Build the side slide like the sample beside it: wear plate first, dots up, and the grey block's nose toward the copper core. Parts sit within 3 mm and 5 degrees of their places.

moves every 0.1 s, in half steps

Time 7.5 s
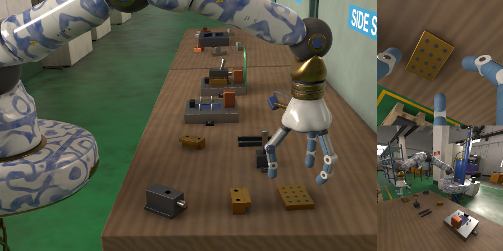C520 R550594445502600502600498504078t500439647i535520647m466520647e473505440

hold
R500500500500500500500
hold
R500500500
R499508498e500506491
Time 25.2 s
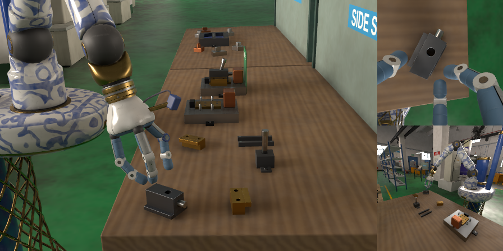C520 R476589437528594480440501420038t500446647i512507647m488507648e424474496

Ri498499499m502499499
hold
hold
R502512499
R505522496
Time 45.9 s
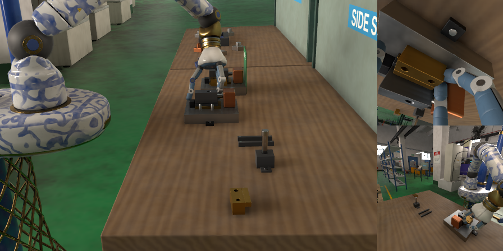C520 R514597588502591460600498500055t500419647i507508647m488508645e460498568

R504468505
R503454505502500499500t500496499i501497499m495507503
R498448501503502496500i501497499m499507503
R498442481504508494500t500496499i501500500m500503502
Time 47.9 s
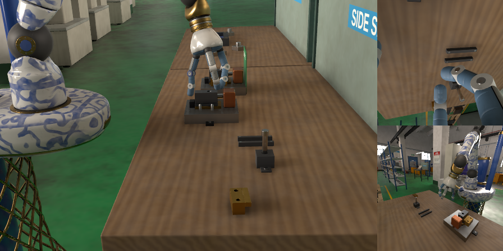C520 R513575535523593473581466452063t500415645i509505646m481512647e436468541

R494500376516528479500
R494502376516528479500
R494504376519528480500
R493506375519528480500
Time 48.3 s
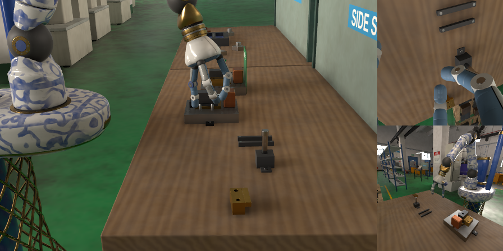C520 R512576509532592479563463431063t500415645i509505646m481512647e431465531

R494508376519528480500
R492510377520528482500
R493512375522528481500e484520401
R493514375523528483500e480526392
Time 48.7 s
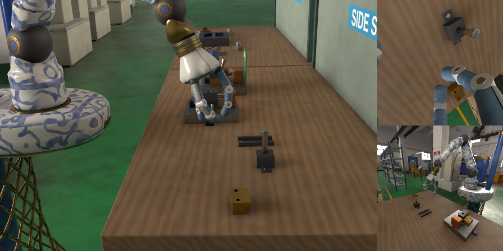C520 R512578483541590485541467415063t500415645i509505646m481512647e429468514

R493516375523528483500e473536389
R493520373524528482500e471544388
R493524373525528483500e467554389
R493526375525528483500e467564394
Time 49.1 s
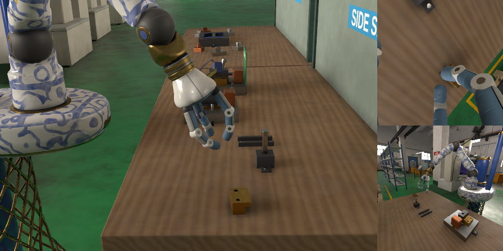C520 R511581457549587492519480404063t500415645i509505646m481512647e424477491

R495530383525526483500e470570406
R497534395524524486500e479572419
R499540414520518491500
R505542440514512491500
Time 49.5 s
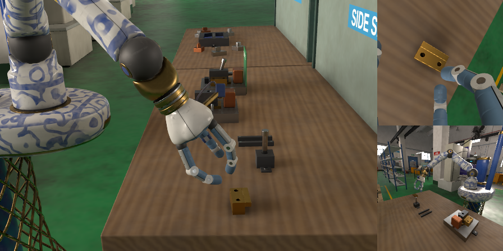C520 R511588434556583498502496400063t500415645i509505646m481512647e420492473

R509538467506508495500
R507530483504506498500
R505516496
hold
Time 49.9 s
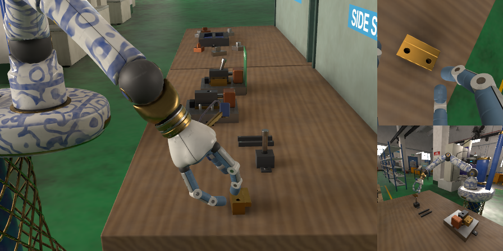C520 R513594429558582499497500400063t500415645i509505646m481512647e421499469

hold
hold
hold
R501500502
hold
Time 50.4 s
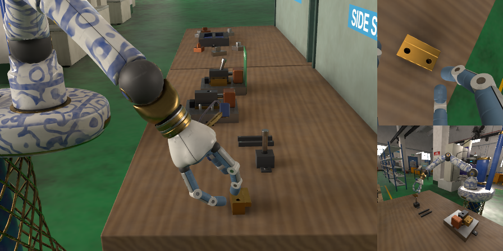C520 R513594430558582499497500400063t500415645i509505646m481512647e421499469

hold
Rm503498499
Rm504497501
Rm504497500
Rm505497500
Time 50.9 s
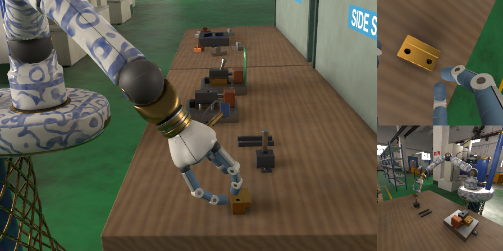C520 R513594430558582499497500400060t500415645i509505646m484509647e421499469

Rm505497500
Rm505497500
Rm505497499
Rm504498499
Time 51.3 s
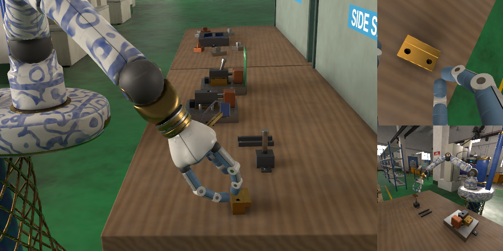C520 R513594430558582499497500400055t500415645i509505646m490505647e421499469

hold
hold
R504508500499498498500
R507518501
R511526499
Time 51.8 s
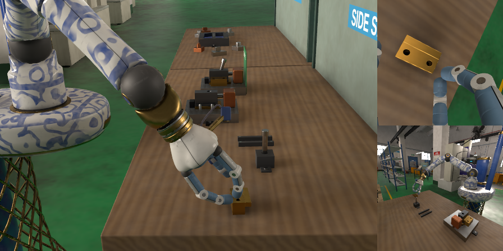C520 R514597430558581499498500400054t500415645i509505646m491505646e421500468

R511528499
R511528499
R509524500500498500500
R507518501
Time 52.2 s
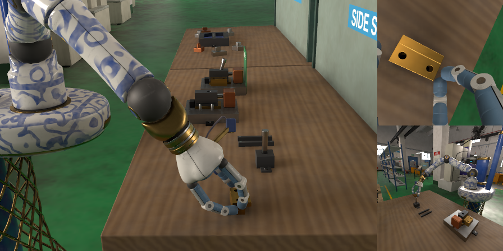C520 R516602430558581499499500400054t500415645i509505646m491505646e424505467

R504514500500500500500
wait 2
R500500500
hold
Rt500504500
Rt500513504
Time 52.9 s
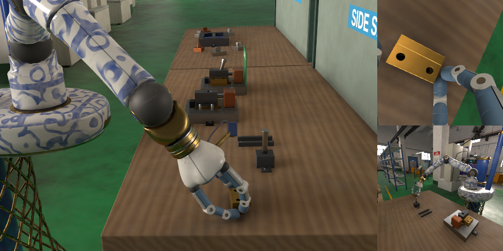C520 R517604429558581499499500400054t500416646i509505646m491505646e424506466

Rt500519506
Rt500519505
Rt500519503
Rt500520502
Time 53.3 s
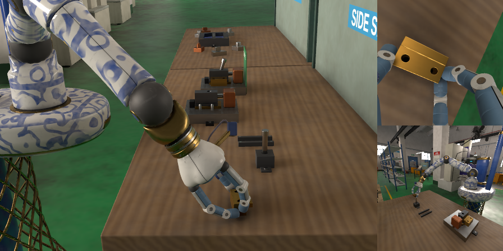C520 R516603430558581499499500400042t500434651i509506647m492506647e424506466

Rt500520501m500498500
Rt500520501i499496500m499495500
Rt500521500i498492499m498491499
Rt500521500i498489498m500490498
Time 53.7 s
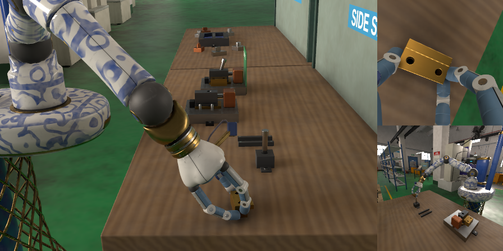C520 R516603430558581499499500400041t500441651i509509648m492510648e424506466

Ri496488497m502489497
Ri495487495m504488496
hold
R502498499
R502490499
R501478502
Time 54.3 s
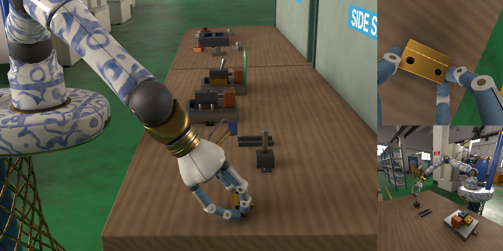C520 R517603429558581499499500400040t500441651i509509648m492510648e424506466

R500464513500496500500
R499454529500490500500
R498452552502482499500
R499454572502476499500
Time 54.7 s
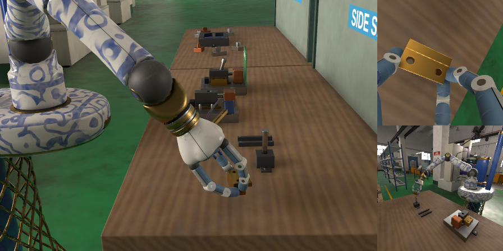C520 R516594438558581504508500400040t500441651i509509648m492510648e422499469

R498462589500470500500
R499468605500464500500
R499472614502462499500
R499476614502462499500
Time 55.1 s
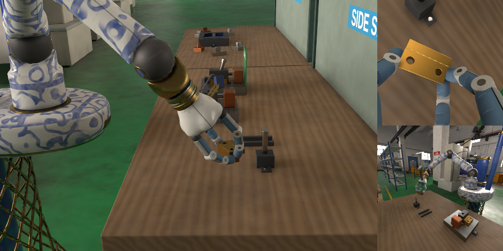C520 R516588460555581518532499405040t500441651i509509648m492510648e419492473

R498480616503462501500e494484512
R499484618503462501500
R499486618502462499500
R500486620502462499500
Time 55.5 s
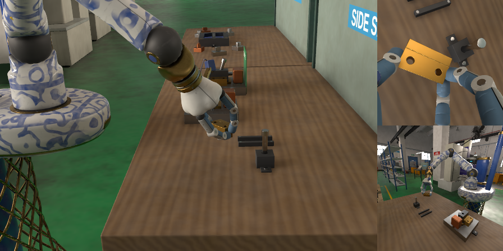C520 R515585485548581532557498418040t500441651i509509648m492510648e419488476

R500486620503460501500
R500488620503460501500
R500490622500460500500
R499492623500462500500
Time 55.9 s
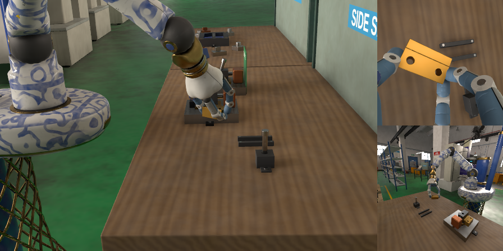C520 R515583511537582544578498438040t500441651i509509648m492510648e424486481

R499492624503462501500
R501494623503460501500e542508518
R500494622502460499500e547512520
R500496620502462499500e550512525
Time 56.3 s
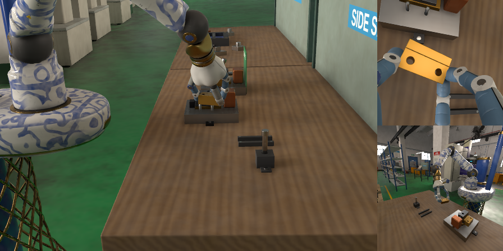C520 R514582535525582552591499459040t500441651i509509648m492510648e433486486

R500500615500464500500e554514530
R500506606501466502500e555518531
R499514587503472501500
R500520564502480499500
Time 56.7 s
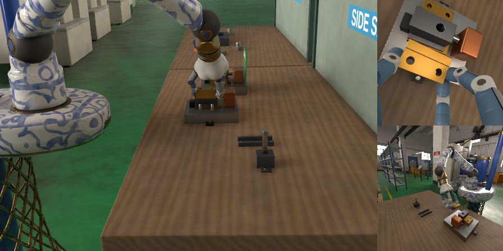C520 R513584557511582557598499482040t500441651i509509648m492510648e444490492

R500524538500488500500
R500524518500494500500
R498514505
R498504501
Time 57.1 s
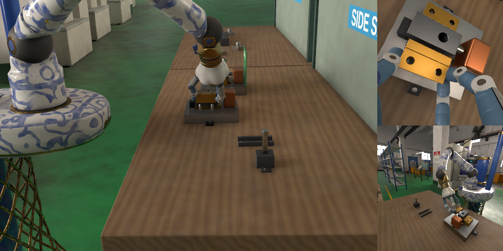C520 R513589563508581557599499488040t500441651i509509648m492510648e449493494

hold
hold
R500500500
R499502503503500501500
R498506505
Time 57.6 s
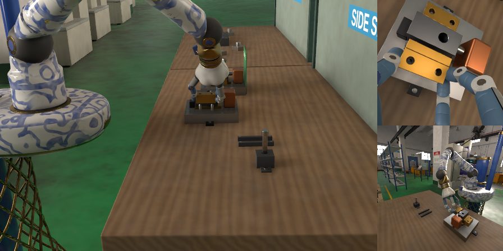C520 R513589563508581558599499488040t500441651i509509648m492510648e449494494

R500508504
R500508504
R499508503
R499510503
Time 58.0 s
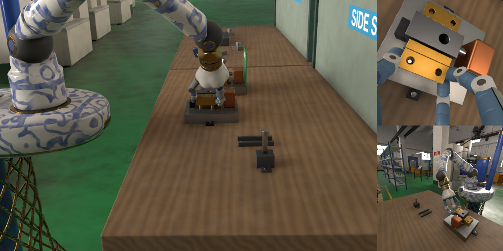C520 R513591564508581558599499488040t500441651i509509648m492510648e450495494

R498510501
R500510500
R500510500
R500510500
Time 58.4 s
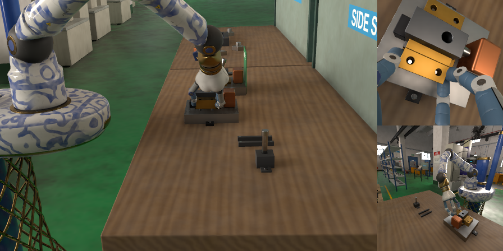C520 R513594564508581558599499488040t500441651i509509648m492510648e452496494

R499510498
R499510498
hold
R500500500
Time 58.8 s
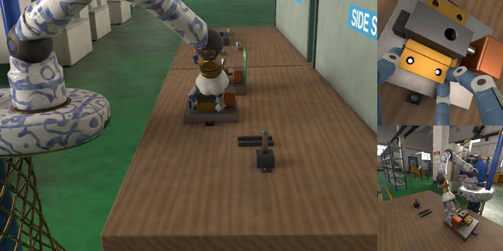C520 R513596564508581558599499488040t500441651i509509648m492510648e452498493

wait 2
Rt500486497i505503500m498493499
Rm499491497
Rt500484496i505501500m499490497
R496502502t500487496i505502499m500490496
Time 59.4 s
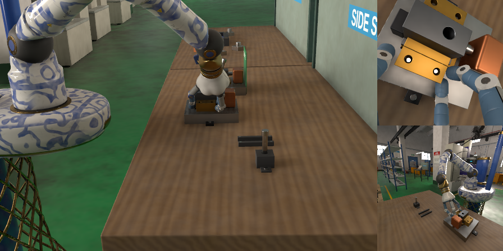C520 R514596564508581558599499488051t500428648i513511648m491507647e452498493

Rt500494499i506502500m501490497
Ri506504500m502489497
Rt500500501i508505502m502489498
Rt500498500i509507503m501490499
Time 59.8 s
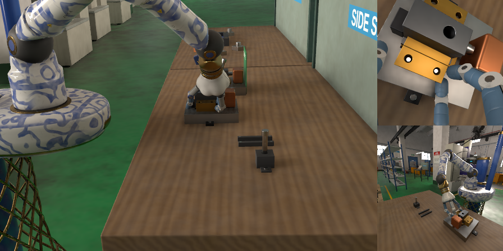C520 R514596564508581558599499488055t500421647i515510646m493507646e452498493

Rt500497499i509509503m501490499
Rt500496499i509509503
Rt500496499i509510503
Ri508510503m500489498
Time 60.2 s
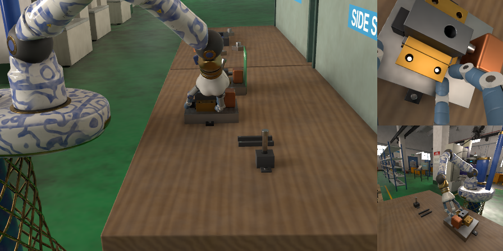C520 R514596564508581558599498488060t500416646i516512648m493508648e452498493

Rt500496499i508511503
Rt500496499i508511503
R502498504t500495499
R504494503t500494497
R504486498t500491495
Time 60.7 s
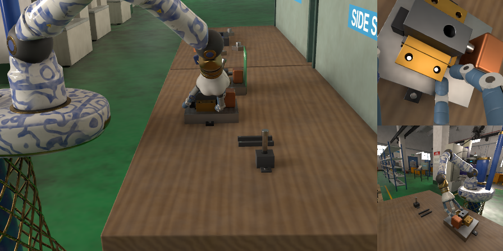C520 R514596563509581559599498488065t500410644i515515648m493506648e452498493

R502474495t500494496i510507502m501491498
R498460487i508500502m503492498
R498450481i505500501m505493497
R496450478i504506501m501495499
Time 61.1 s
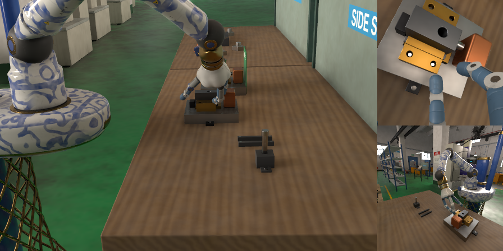C520 R514589561508581558599499488074t500404640i524520650m493497646e449494493

R498456481t500505503i502507500
R499474489t500507504
Rt500508504
R500500500t500506503
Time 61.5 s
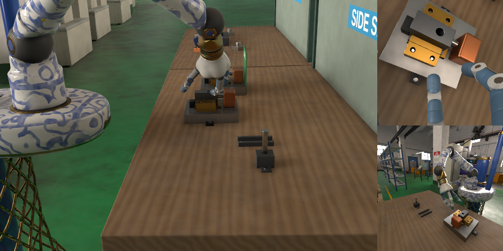C520 R514583558508581558599499488075t500410644i526526651m492494646e446491493

hold
Rt500502501
Rt500502501i499496500m498502501
R502494490498508505500t500511501i495486496m486518500
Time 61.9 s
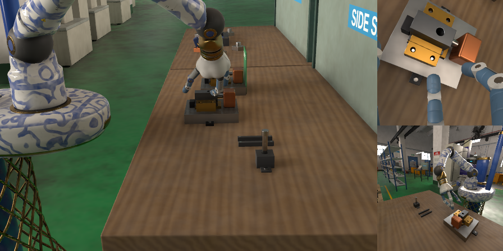C520 R514583558508581558599499488071t500415646i526525650m492495647e446491493

R508488474496522515500t500516501
R513482458492536524500t500515500
R516480446489548532500t500514500m494506500
R520478435489558536500t500514500e497476530
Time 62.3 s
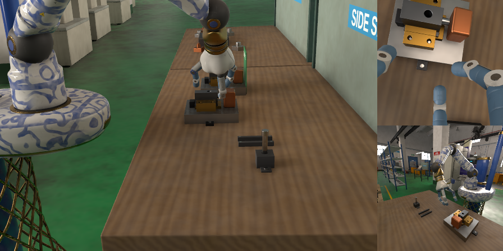C520 R517579549507586551590516460060t500434647i521513647m479512646e444486497

R524480429487564537500t500516500i500499500e500482529
R524484424485568538500t500517500
R524486424484570536500t500514500
R524488424484570532500t500512500
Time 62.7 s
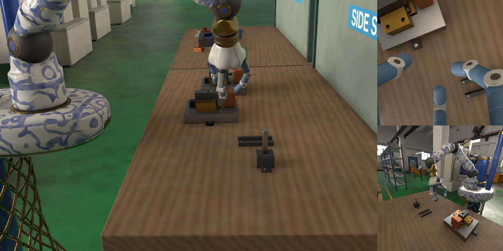C520 R522576532506592540553531421048t500454647i521512647m479512646e446483503

R525490422483572530500t500512500
R525492422484574527500t500512500
R524494424483574526500t500513500
R524496424483574524500t500513500
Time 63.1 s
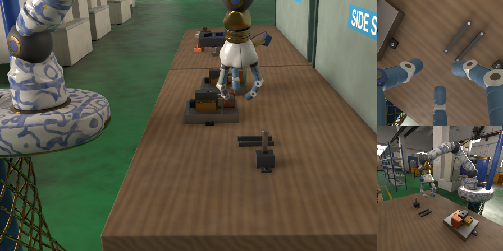C520 R527575516504596527499527404038t500469647i521512647m479512646e449484508

R526496424482576522500t500503498i495497498m505497498
R527498421482578518500t500502500i500500499m500500501
R526498419481580516500t500502500i501500500m499501500
R525502422482580513500
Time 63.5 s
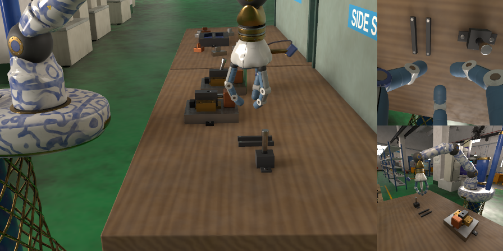C520 R533574499502599514443513418033t500474647i520512646m479512646e456489511

R525508426482576509500t500503500i501501501m499501500e529536500
R522514434483566506500e527536496
R517522448485554505500
R510528466490536503500
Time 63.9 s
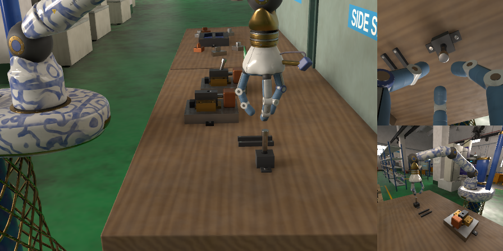C520 R537578486500600503413502450033t500476647i521512647m479512646e462497511

R506530484494518501500
R501522493497508499500
hold
R500502500
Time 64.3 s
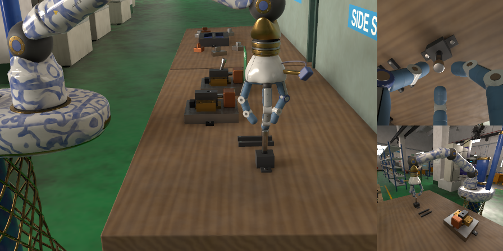C520 R537582484501600502410502456033t500476647i521512647m479512646e463500511

R500500500
hold
R500504500
R501512502
R501522502
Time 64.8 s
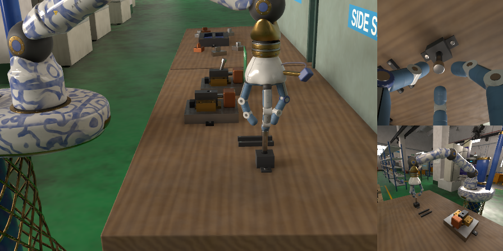C520 R538583484501600502410502455033t500476647i521512647m479512646e464500510

R501530502500498500500
R501530502
R500528500
R500522500
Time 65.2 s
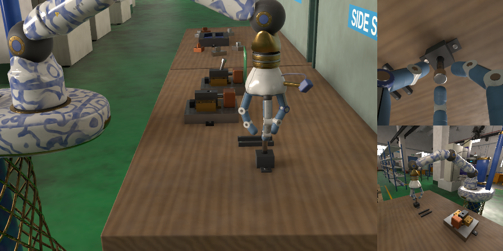C520 R538589485501600502411501455033t500476647i521512647m479512646e465502510

R500518500
R500510500
R500504500
hold
hold
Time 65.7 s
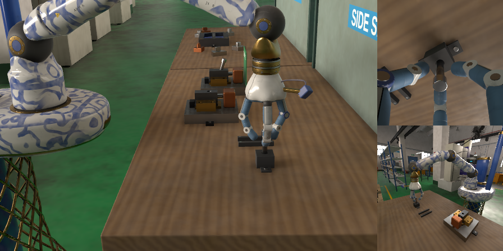C520 R538592485501600502411502455033t500476647i521512647m479512646e465503510

Rt500503500i497498500m502498500
Rt500505500i496497500m504498500
Rt500505500i496497500m504498500
Rt500505500i495497500m504498500
Rt500505500i495498500m504498500
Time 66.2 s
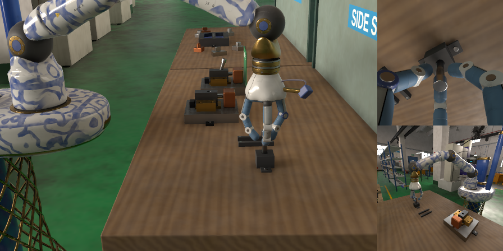C520 R538592485501600502411502455023t500481647i517510647m482510646e465503510

Rt500505500i495498500m504497500
Rt500505500i495497500m504497500
Rt500505500i495497500m504497500
Rt500505500i495497500m504498500
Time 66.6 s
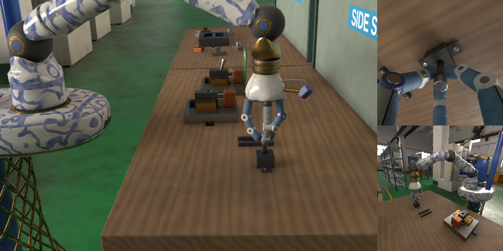C520 R538592485501600502411502455012t500487647i512507647m487507647e465503510

Rt500500499i499499500m505498500
Rt500501499i498498498m501500499
Rt500506497i491495495m507496496
Rt500512495i485492492m512493493
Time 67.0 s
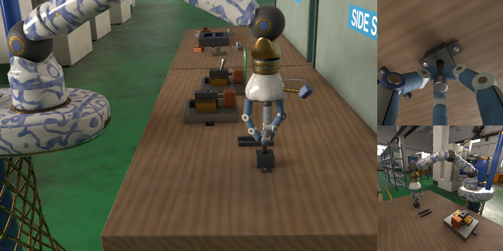C520 R538592485501600502411502455009t500488646i511506647m489506647e465503510

Rt500510496i487493493m511494494
hold
hold
R498488501
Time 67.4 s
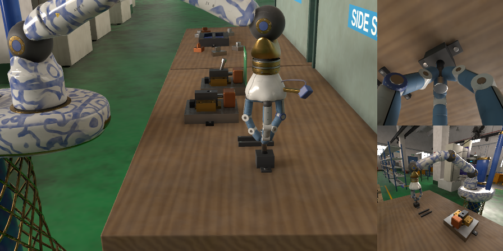C520 R538592485501600502411502455007t500489646i509506647m489506646e465503510

R498474501
R500462500
R500456500
R500448500t500510495i487491492m513493492
